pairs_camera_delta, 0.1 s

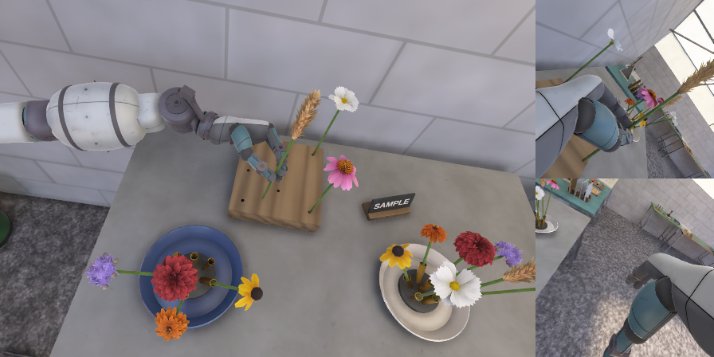R -187 378 92, -14 51 85, 94 34 -5, 119, tips 21 -14 152, 30 130 154, 6 130 155. L 13 -15 628, 47 83 -31, -85 34 -40, 1, tips 22 -46 154, 30 -68 155, 5 -67 155. Base. Camera 1567, 14 -51 -85

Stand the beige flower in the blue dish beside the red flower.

R: position x=+0 y=+0 z=-1 rotation rx=+0.0 ry=+0.1 rz=-0.1 | L: position x=-41 y=+26 z=-29 rotation rx=-1.0 ry=+2.8 rz=+3.5 grip=-1 thumb thumb_x=+0 thumb_y=-6 thumb_z=-2 index index_x=+0 index_y=+3 index_z=-1 middle middle_x=+0 middle_y=+3 middle_z=-1 | base forward=+0 left=+0 turn_left=+0.0
